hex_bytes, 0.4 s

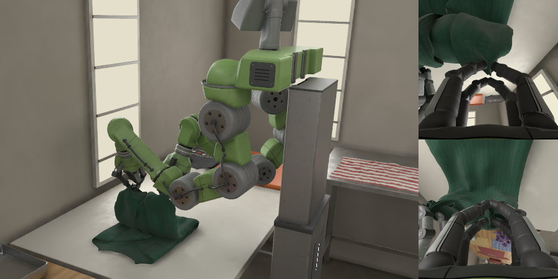R -129 609 1399, -34 92 -17, 85 22 -48, 0, tips 18 -2 147, 18 7 148, -18 12 145, -18 -5 145. L -250 597 1452, 10 90 41, -92 -8 39, 1, tips 18 8 146, 18 -8 144, -18 -5 147, -18 4 147. Base. Camera 779, 1 28 96, 100 -3 0

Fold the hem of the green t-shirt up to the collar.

95C79F6178607F87FDFF18008008008008008008008008008008008005B27F87767A77D47F2FFF800800800800800800800800800800800800800800800
